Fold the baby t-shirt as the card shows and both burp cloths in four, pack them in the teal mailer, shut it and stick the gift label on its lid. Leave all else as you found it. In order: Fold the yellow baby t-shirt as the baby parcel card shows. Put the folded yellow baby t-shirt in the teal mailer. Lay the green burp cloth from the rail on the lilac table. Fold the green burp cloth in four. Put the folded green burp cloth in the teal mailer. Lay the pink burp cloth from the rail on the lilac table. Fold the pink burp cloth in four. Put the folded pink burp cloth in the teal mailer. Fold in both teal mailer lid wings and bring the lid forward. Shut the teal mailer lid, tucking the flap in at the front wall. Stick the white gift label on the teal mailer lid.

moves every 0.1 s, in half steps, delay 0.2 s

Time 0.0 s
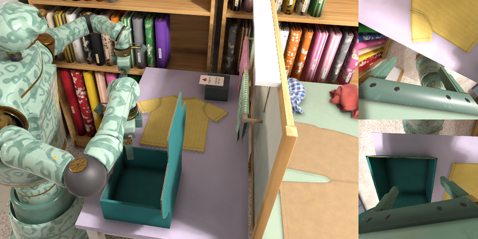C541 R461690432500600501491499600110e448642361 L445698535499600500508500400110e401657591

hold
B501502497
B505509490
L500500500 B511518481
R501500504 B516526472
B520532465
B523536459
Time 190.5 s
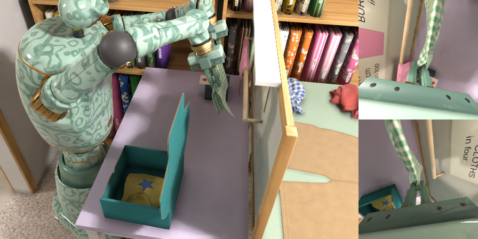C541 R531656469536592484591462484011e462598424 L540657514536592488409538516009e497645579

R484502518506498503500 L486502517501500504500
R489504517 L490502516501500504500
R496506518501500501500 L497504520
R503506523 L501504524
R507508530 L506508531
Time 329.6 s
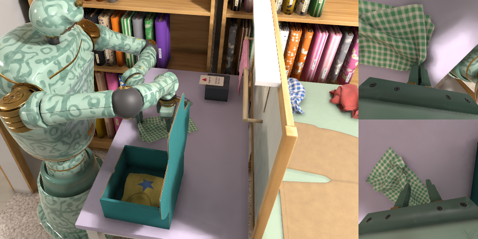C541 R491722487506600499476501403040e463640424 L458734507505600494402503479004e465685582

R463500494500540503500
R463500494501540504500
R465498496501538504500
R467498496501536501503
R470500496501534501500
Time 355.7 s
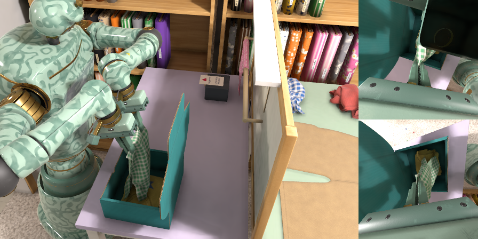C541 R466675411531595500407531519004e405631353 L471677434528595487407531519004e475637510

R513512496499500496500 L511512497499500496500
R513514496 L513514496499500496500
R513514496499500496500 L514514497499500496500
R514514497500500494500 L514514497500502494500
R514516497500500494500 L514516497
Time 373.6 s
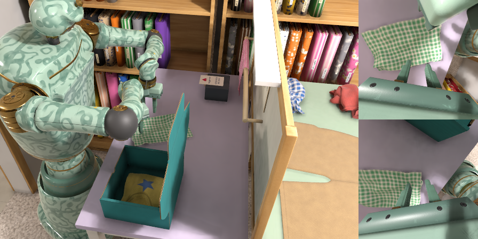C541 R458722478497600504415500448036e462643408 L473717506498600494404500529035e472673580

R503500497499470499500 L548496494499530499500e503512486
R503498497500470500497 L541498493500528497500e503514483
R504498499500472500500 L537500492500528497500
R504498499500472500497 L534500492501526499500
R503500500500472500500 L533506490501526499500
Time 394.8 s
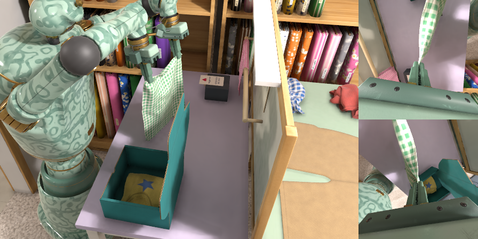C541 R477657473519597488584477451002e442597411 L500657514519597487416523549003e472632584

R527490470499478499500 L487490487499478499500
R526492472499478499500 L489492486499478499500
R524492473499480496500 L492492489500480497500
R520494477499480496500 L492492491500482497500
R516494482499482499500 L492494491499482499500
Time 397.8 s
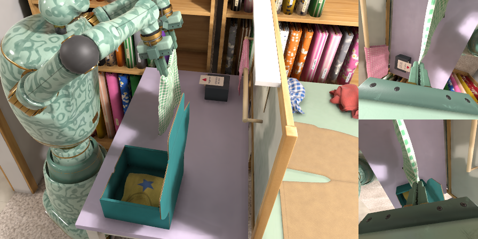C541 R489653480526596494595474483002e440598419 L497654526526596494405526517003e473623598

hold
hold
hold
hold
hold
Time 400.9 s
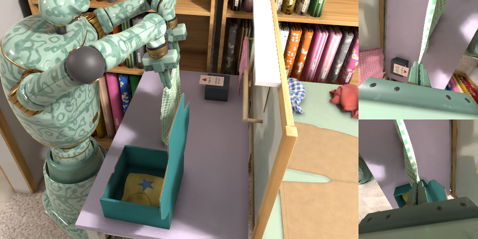C541 R491664476521598495596479483002e444604416 L499664523520598494404521517003e476629595

R479512504500500506500 L479514504501500504500
R479514504503500506500 L479512504500500506500
R476514504501500507500 L476512504501500507500
R473512504501500507500 L473512504501500507500
R472512506501500507500 L472512506501500507500
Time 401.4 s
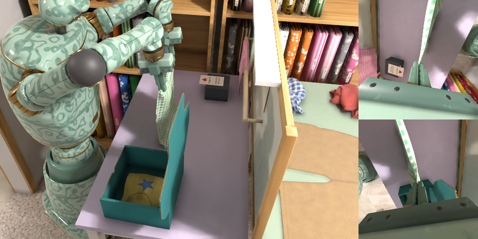C541 R486667477516599496597484483002e444606415 L494668524516599495403516517003e476629597

R469512506501500507500 L470512504501500507500
R469514506501500507500 L470514504501500507500
R469514506501500507500 L469514506501500507500
R469514506500500508500 L467512507503500508500
R469512506500500508500 L469512506503500508500
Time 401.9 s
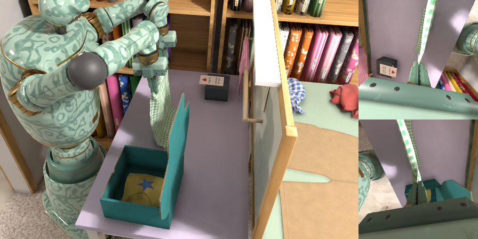C541 R478671478510599497598490483002e445607413 L486672525510599496402510517003e475630598

R469512506501500507500 L470512504501500507500
R470512504503500508500 L470514504500500508500
R470514504503500508500 L470514504500500508500
R470514504501500507500 L472514506501500507500
R470514504500500508500 L472514506503500508500
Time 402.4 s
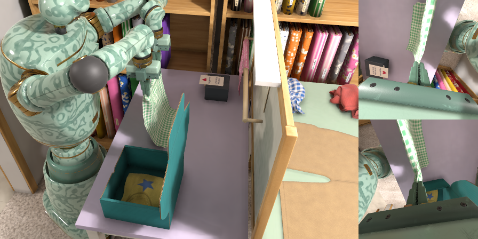C541 R470675479502600498598497483002e446609412 L478676526503600497402503517003e475631599

R469514506500500508500 L469514506503500508500e503512500
R469514506503500508500 L469514506501500510500
R469514506503500508500 L469514506500500508500
R470514504501500510500 L470514504501500507500
R469514506500500508500 L470516504503500508500
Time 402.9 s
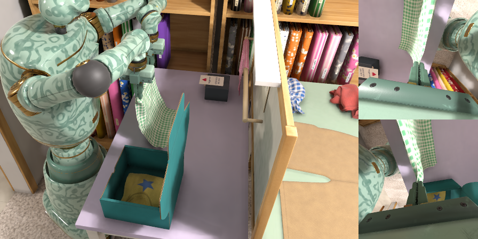C541 R463679481495600499598505483002e447612412 L471679528495600499402496517003e475633600

R472516506501500507500 L473516504501500510500
R475516506501500507500 L473514504500500508500
R477516503501500507500 L476514504501500507500
R480516503501500507500 L480516503501500507500
R484518501501500507500 L484518501501500507500
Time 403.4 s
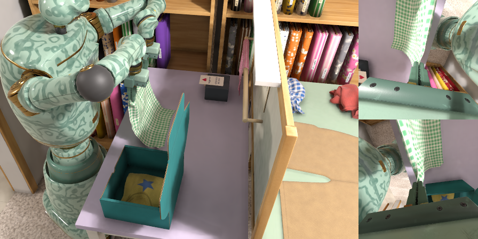C541 R456683482489599500598511483002e449615412 L464683529488599500402489517003e475635601

R489518503501500507500 L489518503501500507500
R492520503 L492520503
R493524501501500504500 L496524501500500503500
R494528500 L497528500500500503500
R497532500500500503500 L497532500501500504500
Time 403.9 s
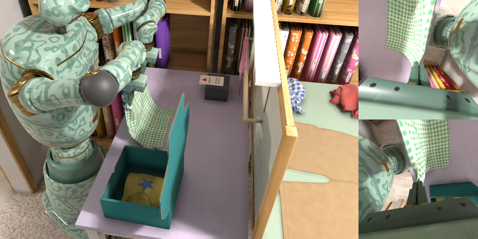C541 R453688482483599501597517483002e451619412 L461689529484599501403484517003e476639601

R497532500500500503500 L496532501
R497532500501500504500 L496532501500500503500
R497528500 L497528500500500503500
R497524500500500503500 L497524500
R497518500 L497518500500500503500
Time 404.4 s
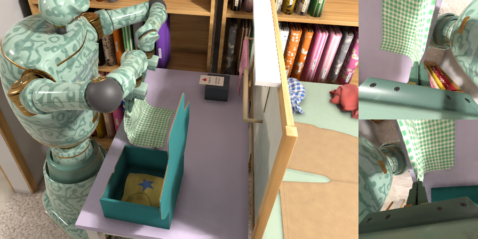C541 R453696483481598502597520483002e453625412 L461697529480598502403480517003e476645601

R497512500 L497512500
hold
hold
hold
hold
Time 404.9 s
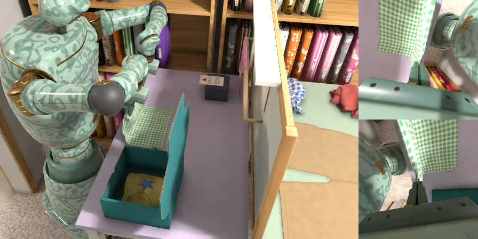C541 R452699483480598502596520483002e454626412 L461700529479598502404479517003e477647601

hold
R500500500 L499502501
R500504500 L499504501
R500506500 L500506500
R500508500 L501508501
R501510501 L501510501
R501512501501498501500 L501512501501500499500
R501512501 L503512500
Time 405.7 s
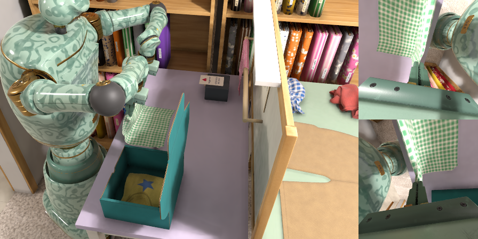C541 R453701483480598502596520483002e455627412 L461702530479598502404479517003e476649601

R501512499 L503512500
R504510499 L506510500
R508510500499500499500 L508508500500498497500
R513508499 L514508500
R517508497499500496500 L517508500500500497500
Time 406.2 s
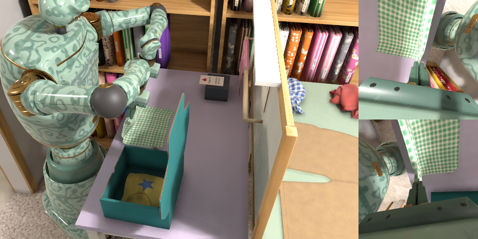C541 R454704483479598502596521484002e455629413 L462705530480598502404480517003e477651601

R523508497 L521508499
R525510497500500497500 L524508496499500496500
R527510496500500497500 L527510496
R525510494499500496500 L527510496499500496500
R524510496499500496500 L525510497
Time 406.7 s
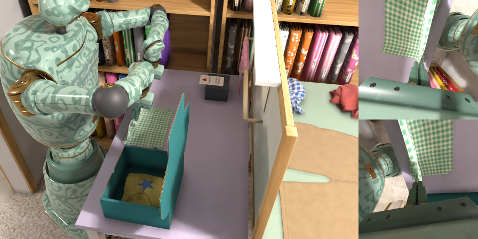C541 R459707482481598501597519484002e456630414 L467707529482598502403482517003e477653601

R524512496499500496500 L523512497500500497500
R523514497499500496500 L523514497500500494500
R521516496500500494500 L523516497500500494500
R521518496 L524518496499500496500
R523520494500500494500 L523520494499500496500e500524497
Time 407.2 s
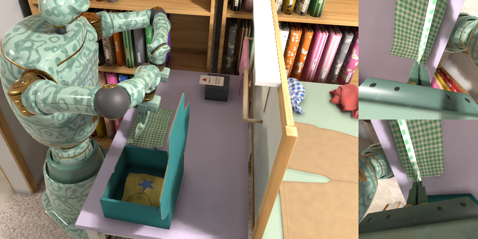C541 R466710481485599501597515483002e457632415 L474711528486599501402486517003e477655600

R523522494e504506507 L524522496500500494500
R521524496499500496500 L523524497500500494500
R521524496499500493500 L520524497499500493500
R518524496499500493500 L517524497
R517524497 L517524497500500494500
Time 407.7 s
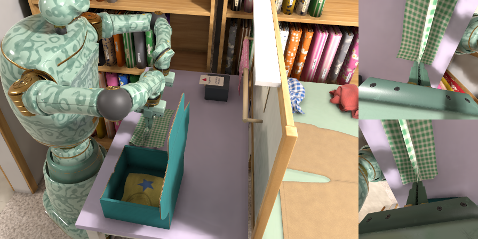C541 R472716480489599500598511484002e458634416 L480717527489599501402489517003e477660599

R514524497499500496500 L516524499500500494500
R511524497500500494500 L513524499500500494500
R511524497500500494500 L510524499499498496500
R511526497499498496500 L508526497499498496500
R510528499499498496500 L508528500500498494500
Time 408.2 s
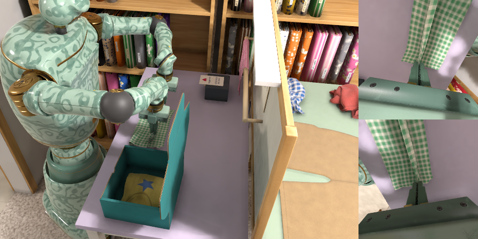C541 R476723479493600500598507483002e459638417 L484723526494600500402494517003e476665598

R508528497499498496500 L508528500500500494500
R508526497500500494500 L507526499499500496500
R508522497500500494500 L506524500499500496500
R507520499499500496500 L506520500499498496500
R504516499499498496500 L503514500499498496500
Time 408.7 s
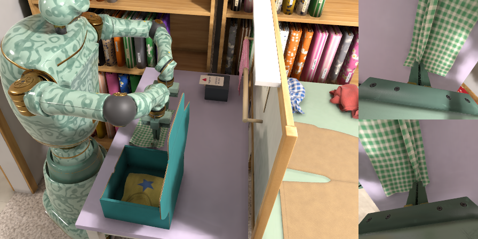C541 R479730479497600499599503484002e460642418 L487731526497600499401498516003e475670598

R501510499 L503508500
L500504500500500497500
R500500500
hold
hold
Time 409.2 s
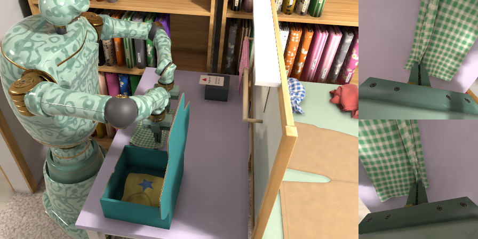C541 R480733479499600499599501485002e460643419 L487734526500600498401501515003e475671598

R499492499 L499492501501500501500
R499484499499502501500 L499482501501500504500
R499470499499502504500 L500470500501500504500
R499462501 L500462500501500504500
R497454500501500504500 L500454500500500506500
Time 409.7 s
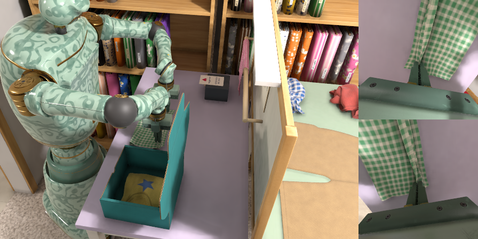C541 R480731479498600498599501484002e460641418 L487731526498600499401499515003e475669598

R497452500500500506500 L499450501501502507500
R499452499500502506500 L499450501503502506500
R497454500500502506500 L497454500503500506500
R494456500500500506500 L494458500500500506500
R490458501500500506500 L489460503500500506500
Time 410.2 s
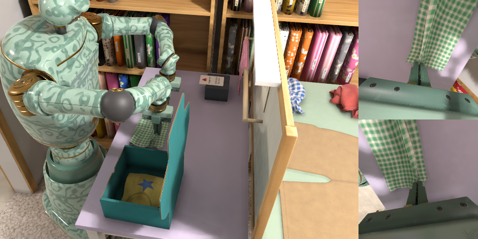C541 R480719479494600499598506483002e458635417 L487720526494600500402494516003e478661597

R482460504500500506500 L482458504501500507500
R475458506500500506500 L473458504501500507500
R467460504501500507500 L467458504503500506500
R466460506501500507500 L465460507503500506500
R463464506501498507500 L462464507501500507500
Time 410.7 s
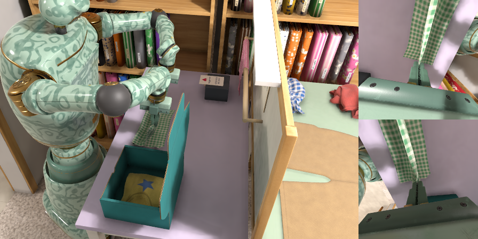C541 R476708479489599499598511484002e456629416 L483709526488599500402489516003e478653598

R462470507500498506500 L459470507
R462478507500500506500 L459478507500498506500
R462484507500500506500 L462486507501498507500
R463492506501500507500 L463492506501500507500
R463496506 L462496507501500507500
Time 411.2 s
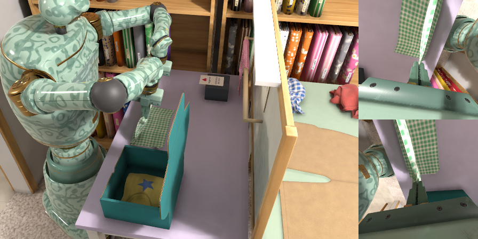C541 R466701481484599500597516484002e455625414 L473701528484599501402484515003e477648600

R460498506500500506500 L459498507
R459498507500498506500 L456500507501498507500e497506506
R458500508501498507500 L456500507
R459500507501498507500 L458500508501500507500
R463498506 L462498507
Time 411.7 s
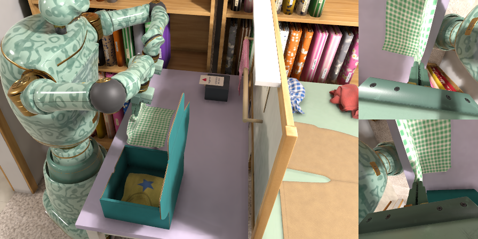C541 R456700483479598501597520485002e455626414 L463701530478598502403478514003e476648602

R469498506501500504500 L466498506501498504500
R476498504501500504500 L476498504501498504500
R484500504501500504500 L483500503500500506500
R492502503 L492502500
R496506501 L496504501
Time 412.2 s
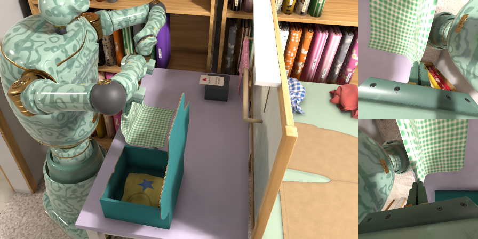C541 R448700484475597501596525486002e455627414 L455700531475597502404475513003e476648602

R499508499 L500508500
R499512499 L500512500
R500512500 L500512500
R500510500 L500510500
R504506499 L504506499
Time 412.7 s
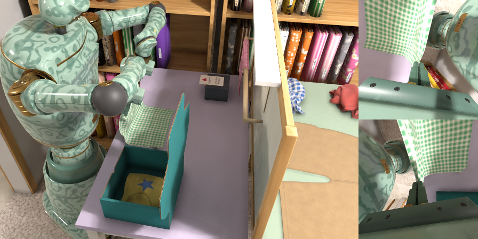C541 R448702484475597502596525486002e456629414 L454703532474596502405474514003e476650603

R510504499 L510504499
R518504496 L520504497
R525504494 L528504494
R534502494499502499500 L535502493500500497500
R538502493 L540500494
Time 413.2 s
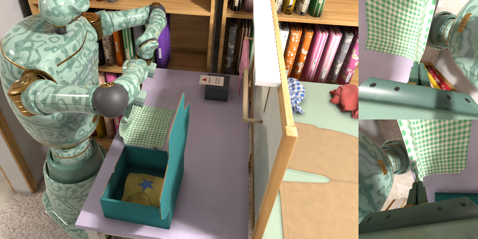C541 R451704484475597502596525486002e456630414 L457704531474596502405474514003e476651602

R540502492 L542502494500502497500
R540502492 L542502494
R538502493500500497500 L538504493
R534504494 L535504493
R531508494500502497500 L531506494500502497500
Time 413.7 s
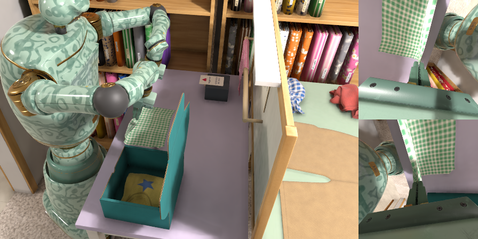C541 R461705482475597502596525485002e456630414 L468705529475597502404475514003e477651600

R528510494499502496500 L528510494
R525514494499500496500 L527514496499500496500
R527518496499500496500 L527518496
R527522496499500496500 L527520496500500494500
R525524494499500496500 L527522496500500494500
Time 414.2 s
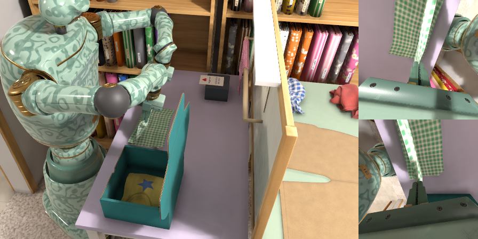C541 R469707481478597501596522484002e457631415 L476708528477597502404477515003e478653598

R523524494499500496500 L524524496500500494500
R521524496500500494500 L521526496499500496500
R518526496 L520526497499500496500e499526496
R516526496499500496500 L517526497500500494500
R514528497499500496500 L513528499500500494500
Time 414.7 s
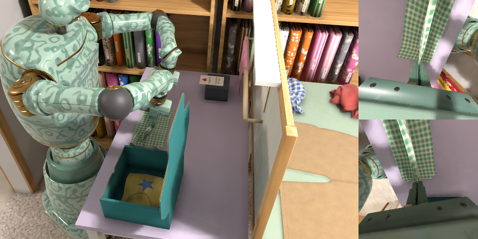C541 R475714479481598501597518484002e458635417 L483715527480598502403480515003e478658596

R511528497500500494500 L510528499499500496500
R508532497500500494500 L510532499499500496500
R508534497 L510534499500500494500
R507536499499500496500 L511536500500500494500
R508534497499500496500e506512511 L511536500500500494500
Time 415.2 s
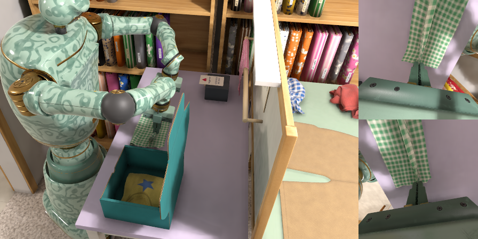C541 R479722479485599500598515484002e459640418 L486723526484599501403484516003e478664596

R507532499499500496500 L507532499499500496500
R504528499499500496500 L506526500499500496500
R503520500500500494500 L504520501
R501512499 L503512500500500497500
R501506499
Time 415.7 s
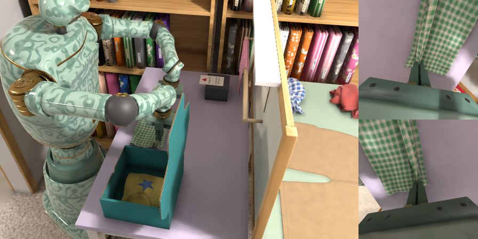C541 R480730479488599499598512484002e460643420 L488731526488599500402488516003e476669595

hold
L499500501
hold
R499498499 L500498500
R499492499 L500492500
R497486500 L499486501
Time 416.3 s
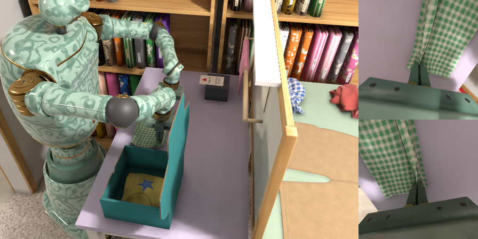C541 R481732479489599500598510484002e461644419 L489732526489599500402489516003e476670595

R497474500 L496476501
R496464501 L496466501500500497500
R494456500 L496458501
R493456501 L493454501
R493456501 L493454501500502500500
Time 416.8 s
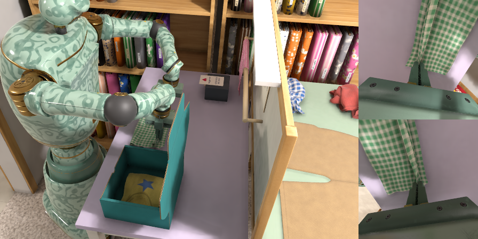C541 R480726479490599500598510484002e460639418 L488727526490599500402490516003e477666596

R492458500 L492458500
R489458500 L487460501501500501500
R484460501500500503500 L483460503
R479460504 L479460504501500504500
R475458506501500504500 L473458504
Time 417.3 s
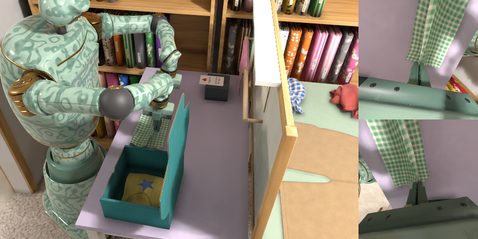C541 R478715479490599500598510484002e458632416 L486716526490599500402490516003e478658597

R469458506500500506500 L469458506501500504500
R466458506500500506500 L465460507501500504500
R463464506 L462464507500500506500
R463470506501500504500 L462470507500500506500
R463478506500500506500 L463478506501498504500
